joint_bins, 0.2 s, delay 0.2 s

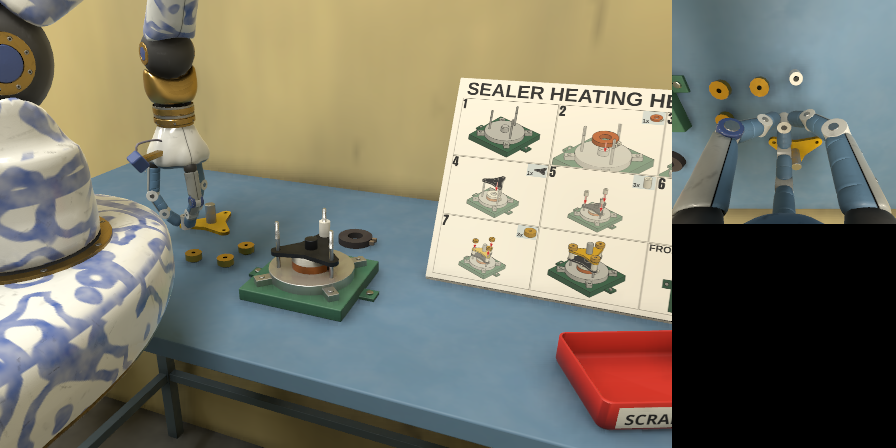R joints 18 41 37 126 -53 30 0, 412 86 56, 0 0 -100, 50 87 0, 11, tips 0 -13 146, 12 6 146, -11 7 146. Torso joints 584. Base. Camera -280 -458 404, 85 35 -39, 38 -92 0

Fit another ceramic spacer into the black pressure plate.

135 123 130 133 130 127 123 0 128 128 128 128 128 128 128 128 128 128 128 128 128
